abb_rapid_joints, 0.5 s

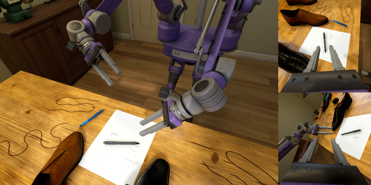R joints 20 36 111 70 83 146, 615 -181 231, 37 84 -40, 29 -52 -81, 48. L joints -4 52 106 47 65 102, 697 -35 111, 28 -69 -66, -93 -37 0, 32. Torso joints 280. Camera 975 98 575, -64 -33 -69, -41 91 -5
T_ROB_R: MoveAbsJ [19.8,36.0,110.7,69.8,83.2,146.5], vmax, fine, tool0;
T_ROB_R: g_MoveTo 47.6;
T_ROB_L: MoveAbsJ [-3.9,52.1,106.0,47.1,65.3,101.6], vmax, fine, tool0;
T_ROB_L: g_MoveTo 31.6;
Set_torso [279.8];

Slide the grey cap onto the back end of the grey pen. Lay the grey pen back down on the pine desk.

T_ROB_R: MoveAbsJ [19.8,36.0,110.7,69.7,83.2,146.5], vmax, fine, tool0;
T_ROB_L: MoveAbsJ [-3.2,50.5,105.4,47.4,65.9,101.0], vmax, fine, tool0;
